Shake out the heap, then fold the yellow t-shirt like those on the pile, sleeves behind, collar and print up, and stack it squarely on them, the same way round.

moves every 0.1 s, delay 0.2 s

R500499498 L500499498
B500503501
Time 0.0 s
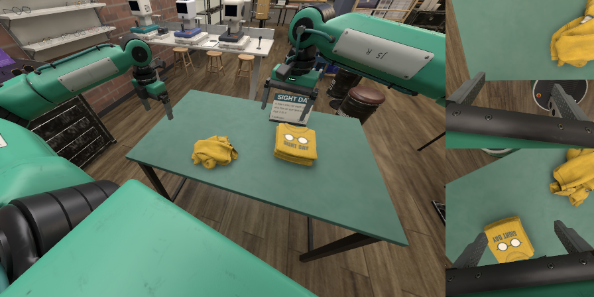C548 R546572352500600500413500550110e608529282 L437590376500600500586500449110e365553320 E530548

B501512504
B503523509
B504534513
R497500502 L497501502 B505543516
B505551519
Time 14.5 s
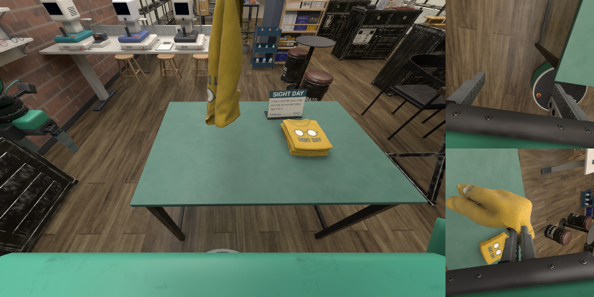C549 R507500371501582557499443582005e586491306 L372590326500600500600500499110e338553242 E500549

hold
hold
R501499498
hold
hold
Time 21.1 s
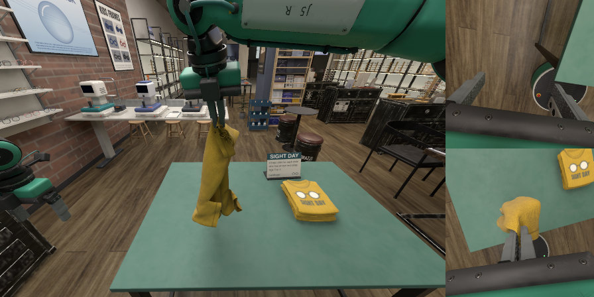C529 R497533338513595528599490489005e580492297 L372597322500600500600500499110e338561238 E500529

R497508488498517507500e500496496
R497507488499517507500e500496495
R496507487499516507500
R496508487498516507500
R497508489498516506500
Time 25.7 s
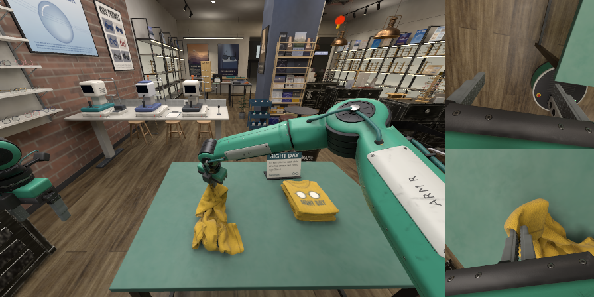C529 R489617380500594534587517453005e568530324 L372597322500600500600500499110e338561238 E500529

R502523539506496498500e483525506
R501522539507496498500
R501521540508496499500
R501520540508496499500
R501519540508497498500
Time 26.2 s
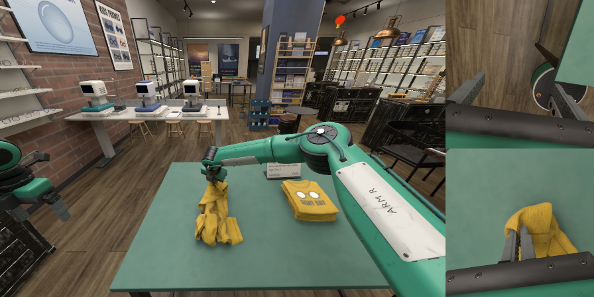C529 R490631401500590543591518462005e560545328 L372597322500600500600500499110e338561238 E500529

R501517538508497498500
R501514533507497499500
R501510526506498500500
R501506519505499500500
R501502509
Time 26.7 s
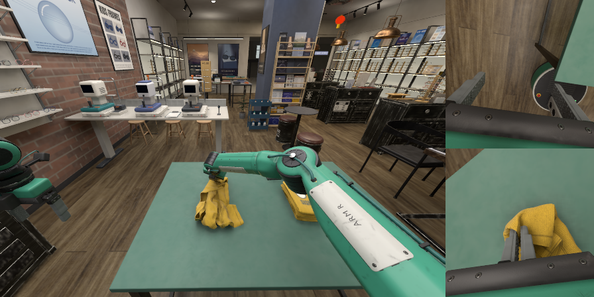C529 R489642422500584554594519470005e550561329 L372597322500600500600500499110e338561238 E500529

hold
hold
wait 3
R500499499
R500498500
hold
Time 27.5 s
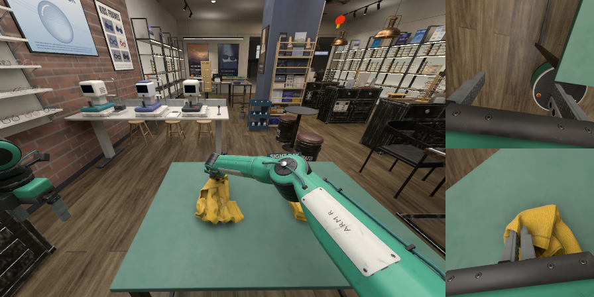C529 R489644427499582557594520472005e547566329 L372597322500600500600500499110e338561238 E500529

hold
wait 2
R501499498500500500523
hold
hold
R501499499
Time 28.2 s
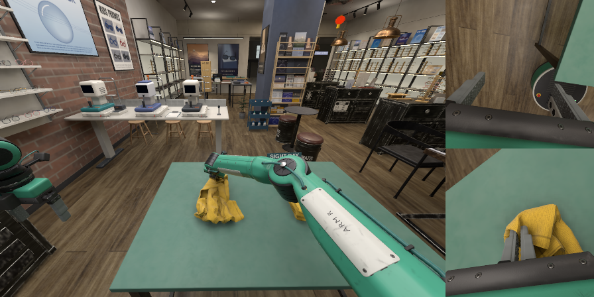C529 R489644428500582557594520472012e547566329 L372597322500600500600500499110e338561238 E500529

R501499499500500500527
hold
hold
hold
hold
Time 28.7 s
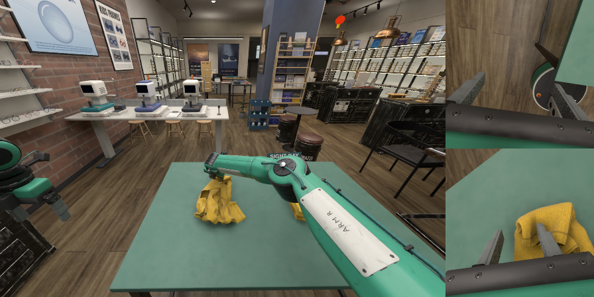C529 R489644428500582557594520472054e546566329 L372597322500600500600500499110e338561238 E500529

hold
R502488495499498499500
R503475491498495497500
R505462487497493496500
R506456483495491495500
R508457479494489494500
R511461477494487493500
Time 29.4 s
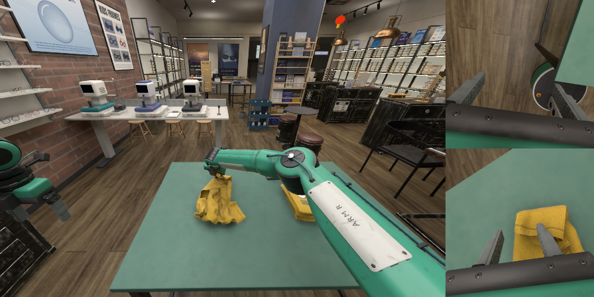C529 R490635425499584555596515478055e551558329 L372597322500600500600500499110e338561238 E500529

R514466476494486493500
R517470476495485494500
R520473475495485494500
R523474474495484494500
R525475473494484494500
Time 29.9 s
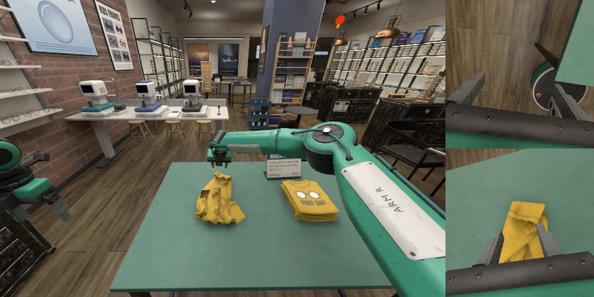C529 R496615413498589546600502501055e565542328 L372597322501600500600499499110e338561238 E500529

R528477472494484494500
R530480472495485493500
R531481471495485493500
R531483471494484494500
R531487471494484494500
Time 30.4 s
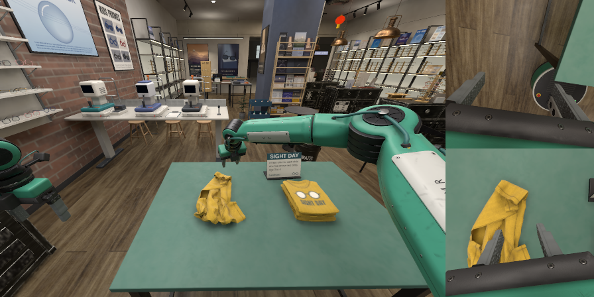C529 R510603399497593538595491530055e584531322 L372597322501600500600499499110e338561238 E500529

R532490471495484494500
R531493470495484494500
R529495470495484494500
R528498471494484495500e526498486
R528500471494484497500e528500484
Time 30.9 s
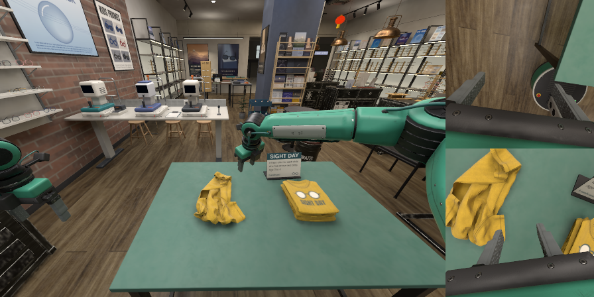C529 R526597383498596528580485557055e602526314 L372597322501600500600499499110e338561238 E500529

R529500470495484498500
R529500470495483498500
R529499470495483498500
R528499470495484498500
R528499470495484498500
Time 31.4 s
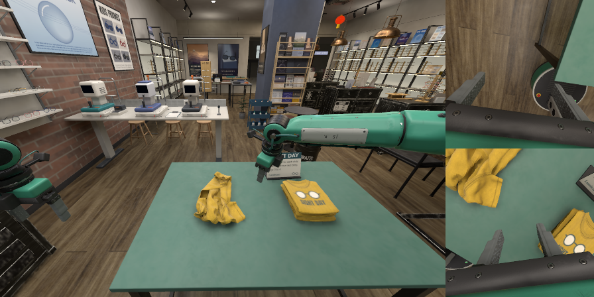C529 R541596368497598519558486580055e618527305 L372597322501600500600499499110e338561238 E500529

R529500469494483497500
R531500469494483497500e524506478
R530500469495484498500e524506476
R530499469495484498500e523507476
R528499471495485498500
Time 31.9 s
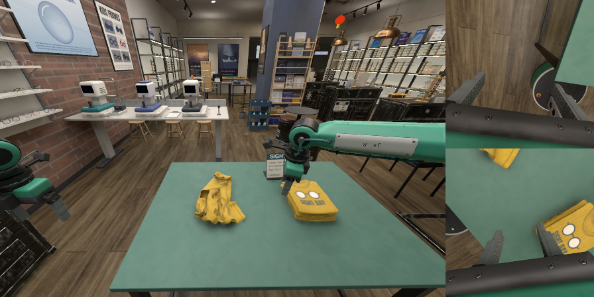C529 R556596352497600509529492595055e633530293 L372597322501600500600499499110e338561238 E500529

R525500474496486498500
R520500479497489498500
R514499485497493499500
R507499492
R503500497499499500500
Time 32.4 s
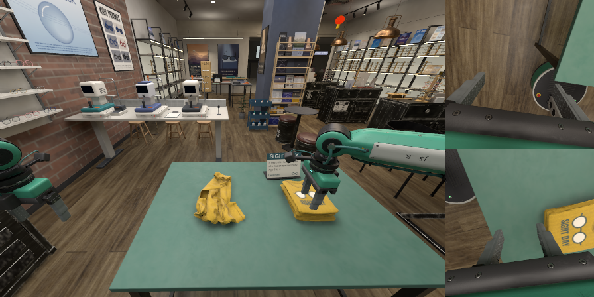C529 R570597338499600501503499600055e644535280 L372597323500600500600500499110e337561238 E500529

hold
hold
R500499499 E500502
E500519
E500546
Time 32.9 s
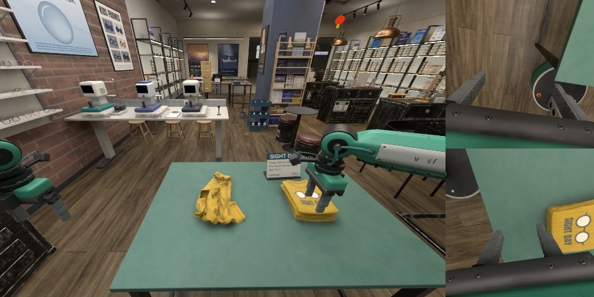C529 R572597336499600499500501600055e645536279 L372597323500600500600500499110e337561238 E500529

E500569
E500575
E500557
hold
hold
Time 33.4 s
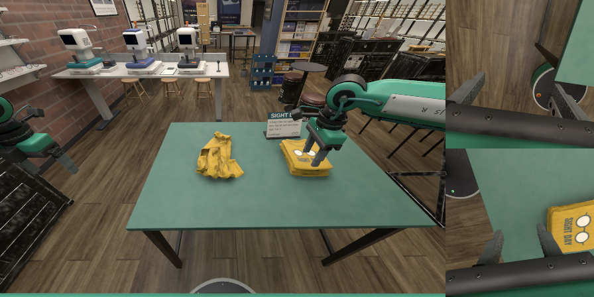C544 R571590338500600499500501600055e645530281 L372591325500600500600500499110e337554241 E500544

hold
hold
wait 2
R495500501 L508499503500504500497
R489501504 L517500507500509500491
R483502508 L526501512500513500500
